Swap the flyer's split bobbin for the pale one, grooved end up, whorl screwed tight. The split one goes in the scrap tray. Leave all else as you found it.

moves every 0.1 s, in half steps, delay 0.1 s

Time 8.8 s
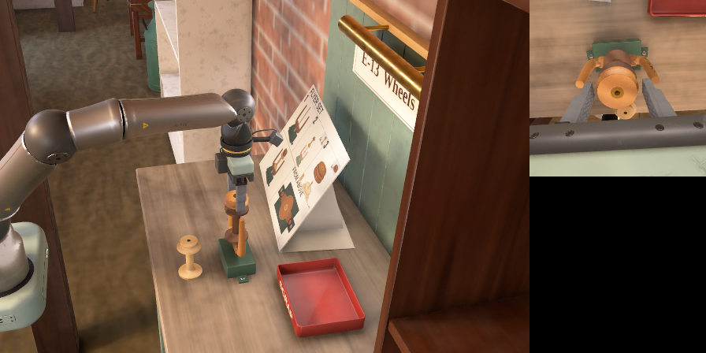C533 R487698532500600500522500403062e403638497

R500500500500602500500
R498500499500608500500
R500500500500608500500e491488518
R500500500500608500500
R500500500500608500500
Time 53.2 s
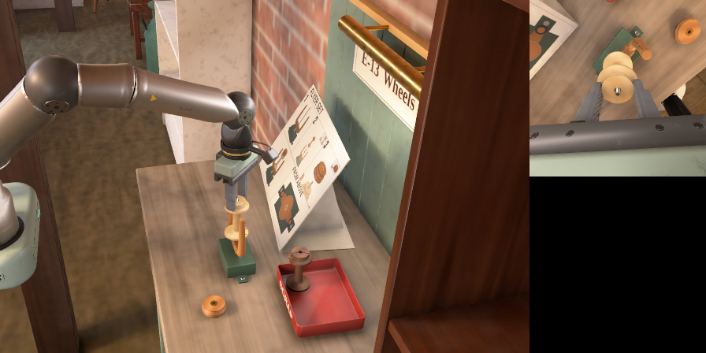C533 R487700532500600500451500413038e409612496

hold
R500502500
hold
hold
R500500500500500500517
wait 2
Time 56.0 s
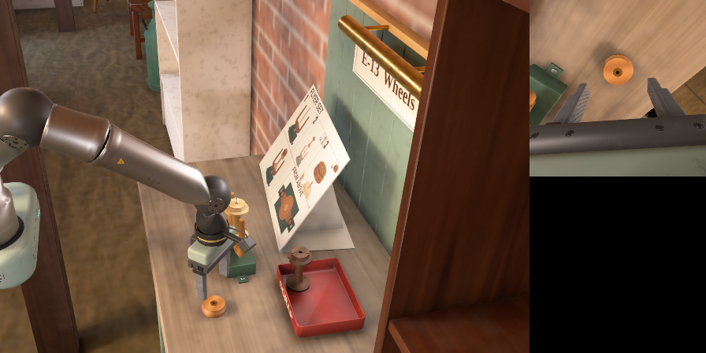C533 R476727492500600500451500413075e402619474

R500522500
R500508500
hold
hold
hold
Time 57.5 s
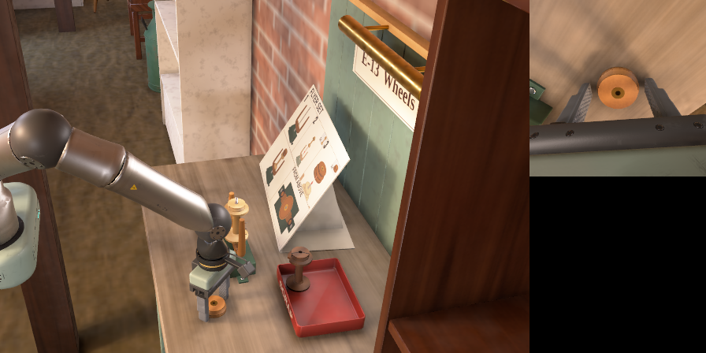C533 R476742492500600500451500413068e408627473

hold
hold
hold
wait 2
R500488500
R500474500
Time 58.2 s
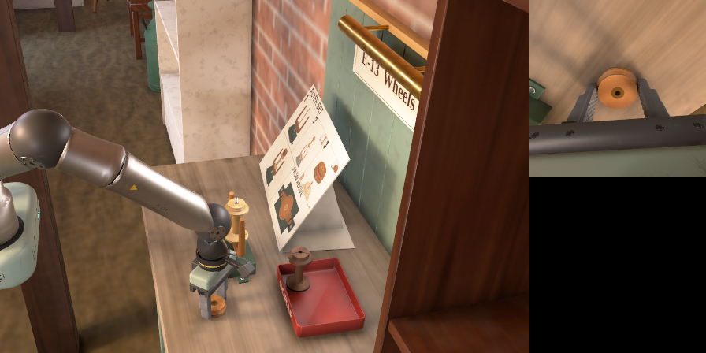C533 R476742492500600500452500412051e408627473

R498452499500492500500
R498430499500480500500
R500412500500472500500
R500402503500470500500
R502398504500468500500
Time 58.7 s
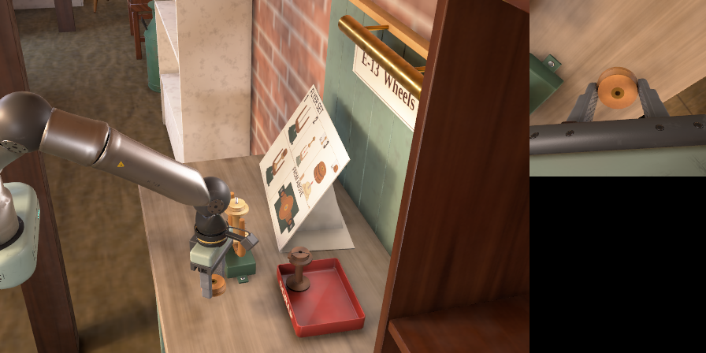C533 R476723492500600500467500406051e401619473

R502400507499468502500
R504408518500466503500
R509418532502466501500e487486508
R512432544500466500500e499492512
R517444558500466500500
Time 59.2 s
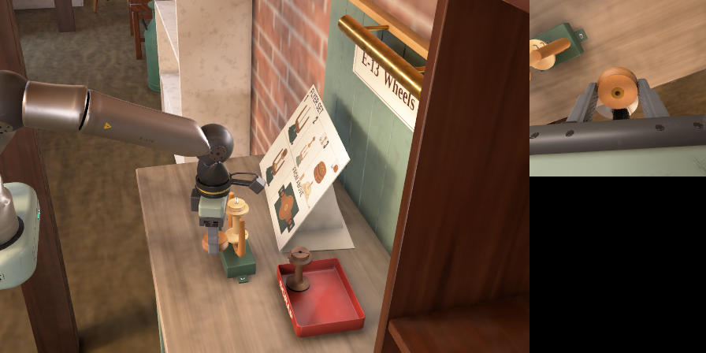C533 R477698498500600500498500400051e394611476

R522458574500466500500
R523472585500466500500
R526482592500466500500
R526490595500468500500
R523502582500474500500
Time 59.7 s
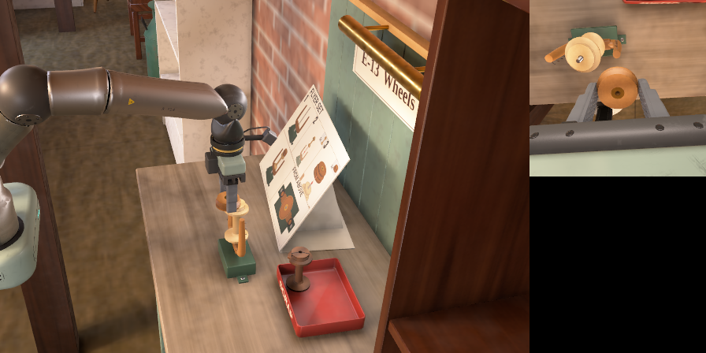C533 R483688520500600500531500405051e401612483

R518510566500480500500
R509518537501488498500
R504522515
R500514503
R502504501500500500500
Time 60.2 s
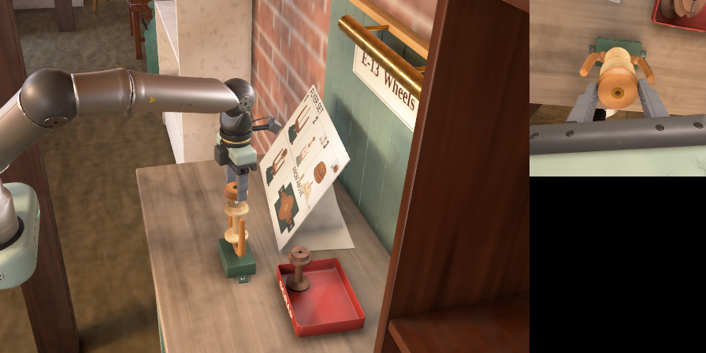C533 R486692532500600500543500410051e409615489

hold
hold
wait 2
R498504499
R500508497
R501508498
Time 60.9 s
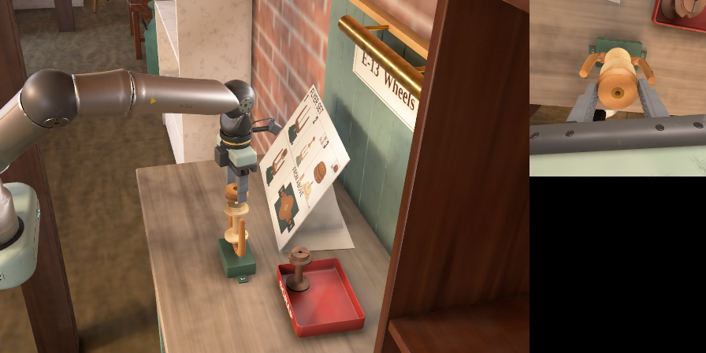C533 R486693532500600500543500410051e409616489

R500508500
R499510502
R500510500
R500510500
R500510500
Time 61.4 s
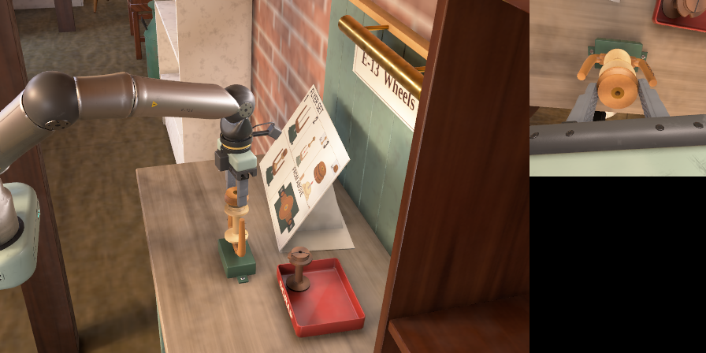C533 R487696532500600500543500410051e410617489

R500510500
hold
hold
R500502500500534500500
R500502500500572500500e496488515
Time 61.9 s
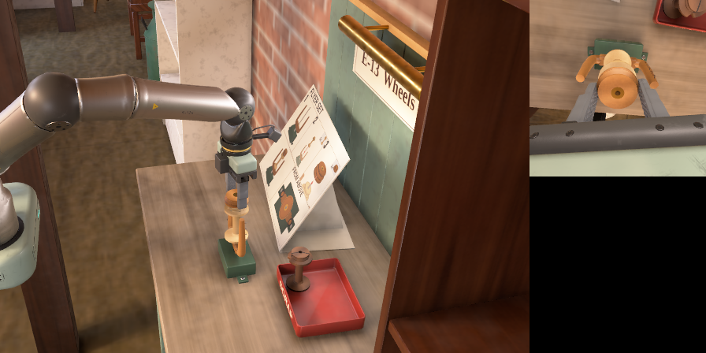C533 R487697532500600500540500408051e410617489

R500502500500594500500
R500502500500604500500
R500502500500608500500
R500502500500608500500
R500502500500608500500
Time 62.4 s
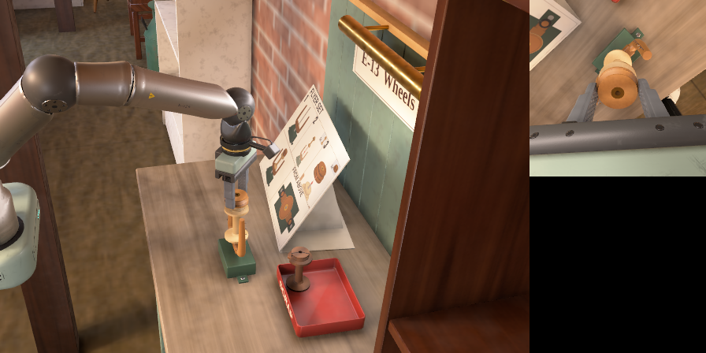C533 R487697532500600500449500414051e408612495

R500502500500608500500
R500502500500608500500e496488525
R500502500500610500500
R500502500502610501500
R500502500500608500500
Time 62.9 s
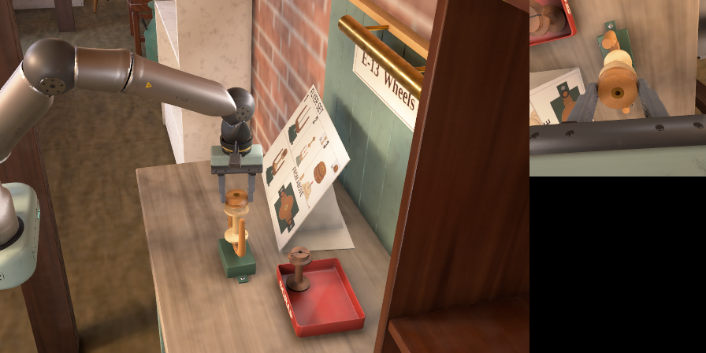C533 R487697532500600500400500502051e406607504

R500502500500608500500
R500502500500608500500
R500502500500608500500
R500502500500608500500
R500502500500608500500
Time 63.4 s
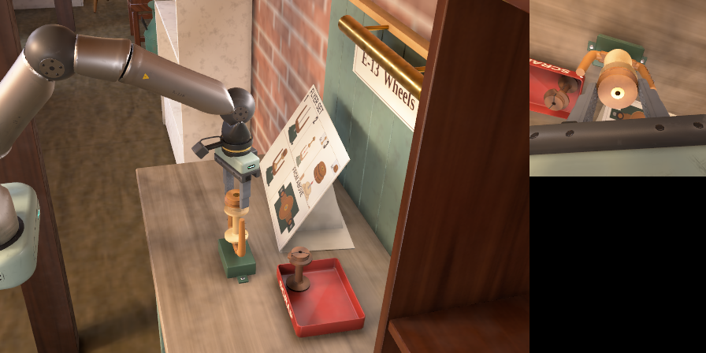C533 R487697532500600500451500587051e405604512

R500502500500608500500
R500502500500608500500e500496520
R499502502500608500500
R499502502500608500500
R499502502502610501500
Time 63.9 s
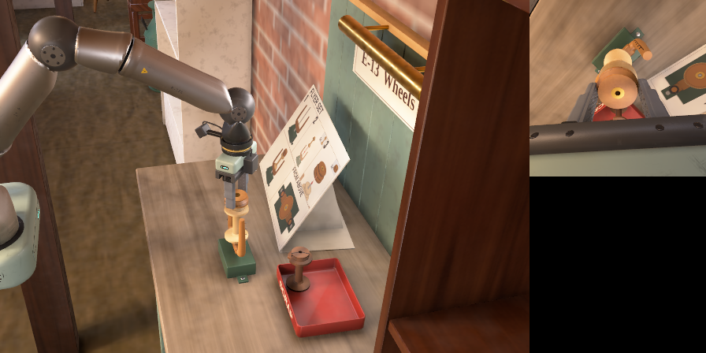C533 R487697532500600500551500586051e404603520

R499502502502610501500
R499502502500608500500
R499502502500608500500
R499502502500608500500
R499502502500608500500
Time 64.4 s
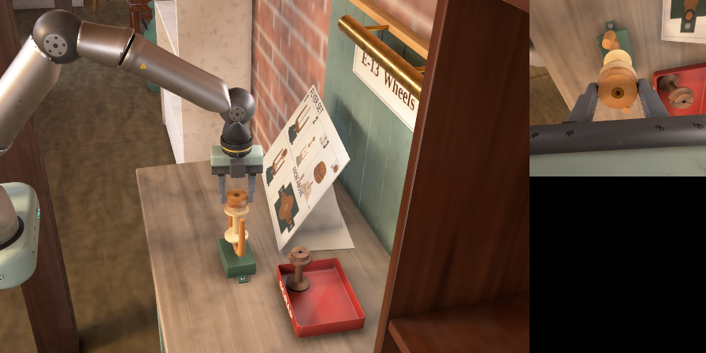C533 R487697532500600500600500499051e404602527

R499502502500608500500
R499502502500608500500e500502520
R499502502500606500500
R499502502500598500500
R499502502500582500500
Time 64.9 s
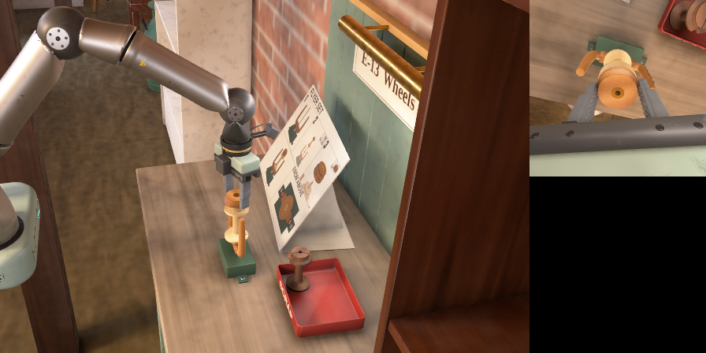C533 R487697532500600500551500414051e404603534

R500502500500548500500
R500502500500516500500
hold
hold
R500502500500498500511
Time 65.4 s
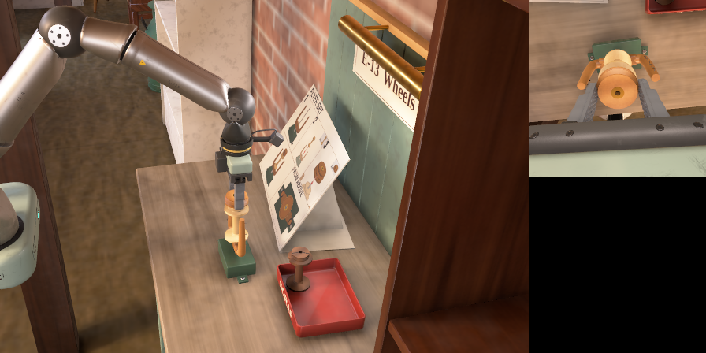C533 R487697532500600500522500403051e404603537

hold
hold
R500500500
R500500500500480500500
R500500500500446500500
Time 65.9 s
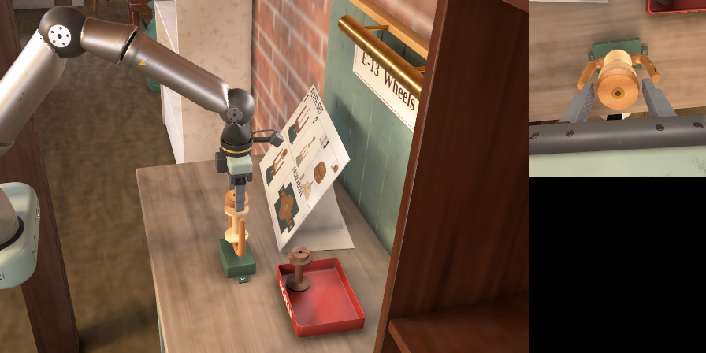C533 R486698532500600500525500403062e404603537

R500498500500418500500
R500498500500402500500
R500500500500394500500
R500500500500392500500
R500500500500392500500
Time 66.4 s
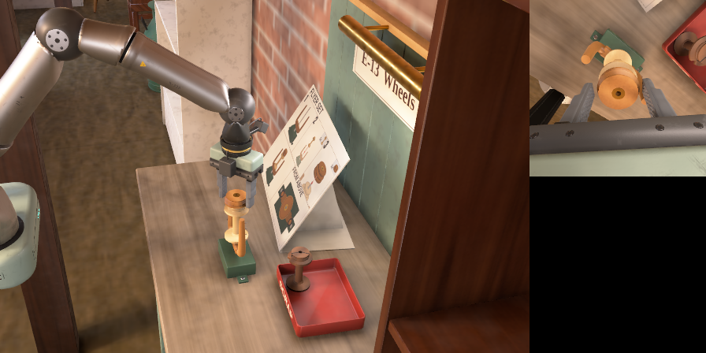C533 R486697532500600500590500456062e404602532

R500500500500392500500e502500467
R500500500500392500500
R501500498502392501500
R502500501502392501500
R500500500500392500500
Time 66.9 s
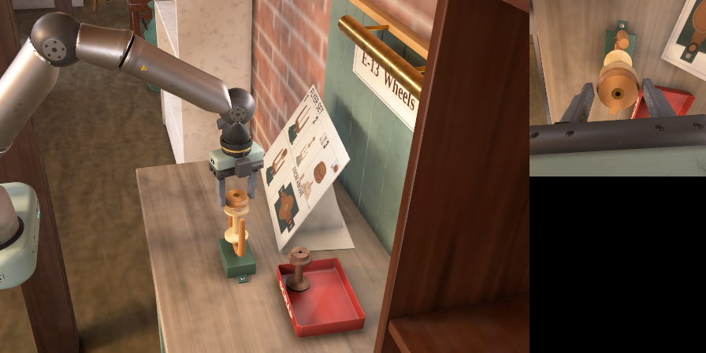C533 R487697532500600500583500555062e404602524

R498500499500392500500
R500500500500392500500
R500500500500392500500
R500500500500392500500
R500500500500392500500e505508466
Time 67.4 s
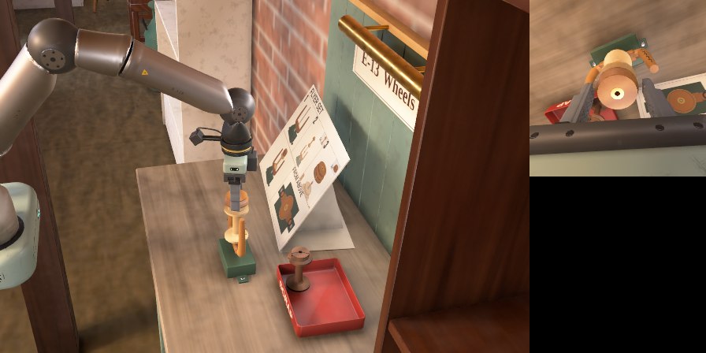C533 R486697532500600500494500600062e405603517

R500500500500392500500
R500500500500392500500
R499500502500392500500
R500500500500392500500
R501500498500392500500
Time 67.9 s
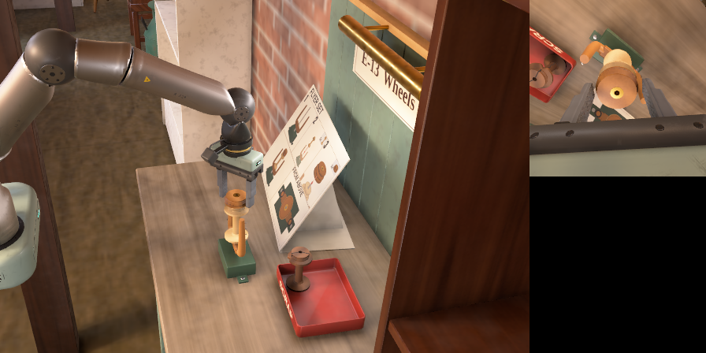C533 R486697532500600500411500545062e406605509

R500500500500392500500
R500500500500392500500e507516465
R500500500500392500500
R500502500500392500500
R500500500500392500500
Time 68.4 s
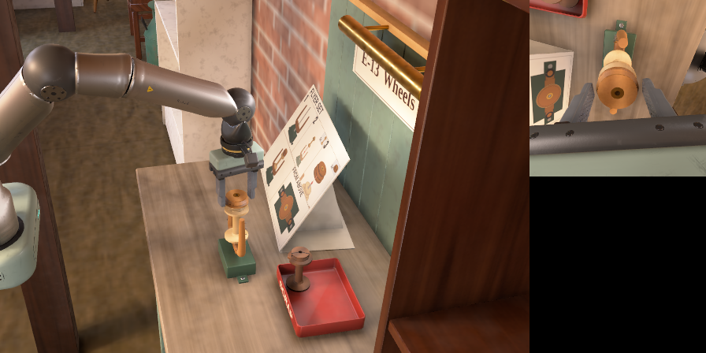C533 R487697532500600500416500445062e407609501

R500500500500392500500
R500500500500392500500
R500500500500390500500e509524464
R500500500500396500500
R501502498500408500500
